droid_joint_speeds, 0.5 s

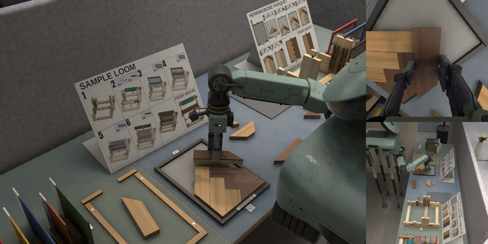R joints 80 98 -75 121 -67 98 0, 581 -101 885, -9 9 -99, 70 -70 -13, 43. Torso joints 586. Base. Camera 16 565 1677, 58 -54 -62, -68 -73 0

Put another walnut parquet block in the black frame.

[0.00, -0.04, -0.07, 0.03, -0.07, -0.04, 0.00, 0.72, 0.000, 0.000, 0.000, 0.000]
